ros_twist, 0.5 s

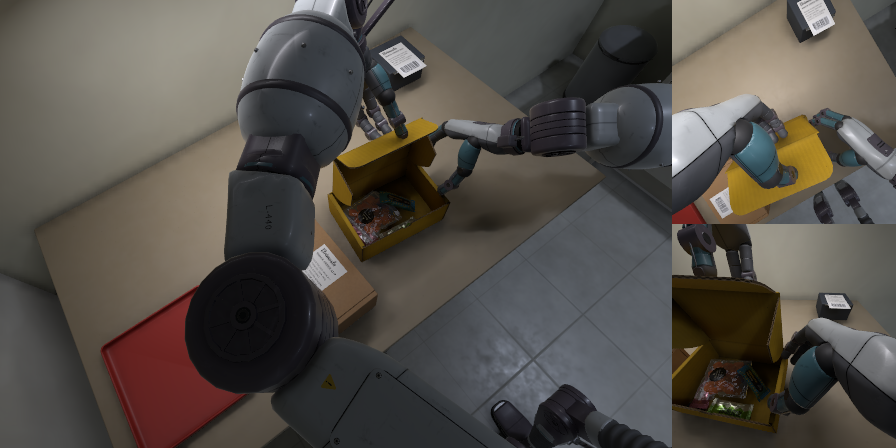R 675 -95 98, 9 50 -86, 97 -25 -5, 71, tips 23 13 153, 30 104 154, 6 103 155. L 742 -13 232, -75 -9 -66, -67 11 74, 57, tips 22 -19 153, 30 -97 154, 6 -97 154. Base. Camera 413 335 776, 38 -24 -89, -61 -79 -4

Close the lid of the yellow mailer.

right_twist: {linear: {x: 0.000, y: 0.000, z: -0.001}, angular: {x: 0.00, y: 0.01, z: 0.00}}
right_gripper: {position: 0.071}
right_thumb: {thumb_x: -0.004, thumb_y: -0.001, thumb_z: 0.001}
right_index: {index_x: 0.000, index_y: 0.000, index_z: 0.000}
right_middle: {middle_x: 0.000, middle_y: 0.000, middle_z: 0.000}
left_twist: {linear: {x: -0.069, y: 0.013, z: -0.043}, angular: {x: -0.10, y: -0.64, z: 0.01}}
left_gripper: {position: 0.056}
left_thumb: {thumb_x: 0.000, thumb_y: 0.000, thumb_z: 0.000}
left_index: {index_x: 0.000, index_y: 0.000, index_z: 0.000}
left_middle: {middle_x: 0.000, middle_y: 0.001, middle_z: 0.002}
cmd_vel: {linear: {x: 0.000, y: 0.000}, angular: {z: 0.000}}
